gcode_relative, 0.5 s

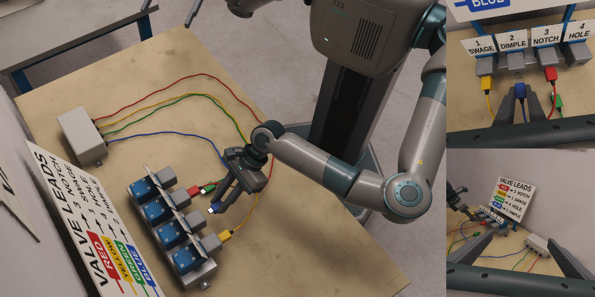R 337 -490 1125, 93 23 -28, 26 -96 8, 128. L 652 -66 905, 53 -20 -82, -36 -93 0, 23. Camera 1082 282 2044, -43 -33 -84, -59 80 -1

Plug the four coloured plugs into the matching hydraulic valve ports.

T1 G91 G1 X0.0 Y-0.3 Z-0.1
T2 G91 G1 X3.8 Y-1.6 Z-0.1 A0.0 B0.0 C0.0 S0.3
